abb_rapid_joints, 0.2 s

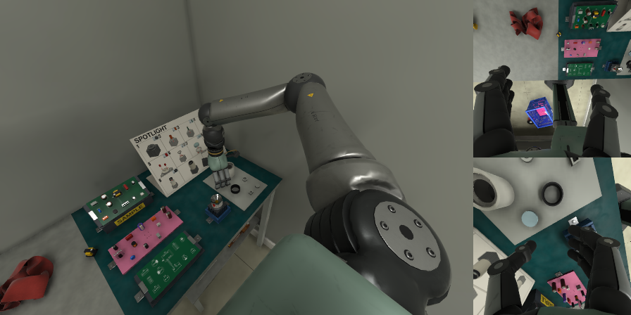R joints 107 50 -124 92 -70 12 -31, 540 -364 107, -5 1 -100, -94 33 5, 53, tips 0 -36 145, 23 34 147, 0 35 146, -23 33 146. L joints 150 5 -145 69 -83 69 -144, 565 175 502, 0 0 -100, 0 -100 0, 126, tips 0 76 145, 23 -74 147, 0 -74 147, -23 -74 147. Torso joints 744. Base. Head -44 41. Camera 117 -61 679, 54 -53 -66, -69 -72 0
T_ROB_R: MoveAbsJ [106.7,50.2,-123.7,91.7,-70.5,12.0,-30.7], vmax, fine, tool0;
T_ROB_R: g_MoveTo 52.6;
T_ROB_R: Set_thumb [0.0,-35.8,145.0];
T_ROB_R: Set_index [23.0,34.0,147.0];
T_ROB_R: Set_middle [0.0,34.6,146.4];
T_ROB_R: Set_ring [-23.0,33.4,146.3];
T_ROB_L: MoveAbsJ [149.9,5.1,-145.3,69.4,-83.1,69.3,-143.5], vmax, fine, tool0;
T_ROB_L: g_MoveTo 126.1;
T_ROB_L: Set_thumb [0.0,75.7,144.9];
T_ROB_L: Set_index [23.0,-74.1,146.5];
T_ROB_L: Set_middle [0.0,-74.1,146.5];
T_ROB_L: Set_ring [-23.0,-74.1,146.5];
Set_torso [744.3];
Set_base [0.0,0.0,0.0];
Set_head [-44.0,40.7];

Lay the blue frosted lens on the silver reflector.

T_ROB_R: MoveAbsJ [102.3,48.7,-124.0,83.0,-67.1,12.2,-30.6], vmax, fine, tool0;
T_ROB_R: g_MoveTo 52.2;
T_ROB_R: Set_thumb [0.0,-36.0,145.0];
T_ROB_R: Set_index [23.0,34.2,147.0];
T_ROB_R: Set_middle [0.0,34.2,146.3];
T_ROB_R: Set_ring [-23.0,33.6,146.2];
T_ROB_L: MoveAbsJ [150.0,5.3,-145.2,69.6,-83.1,69.2,-143.5], vmax, fine, tool0;
